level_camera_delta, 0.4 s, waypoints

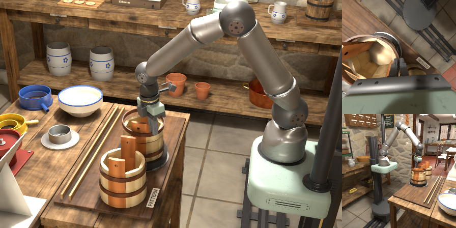R -24 867 1367, 13 99 1, 54 -6 -84, 5. Base. Camera 1042, 2 50 86, 100 -4 0

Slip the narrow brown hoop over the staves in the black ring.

R500510499501500500495 B500500500
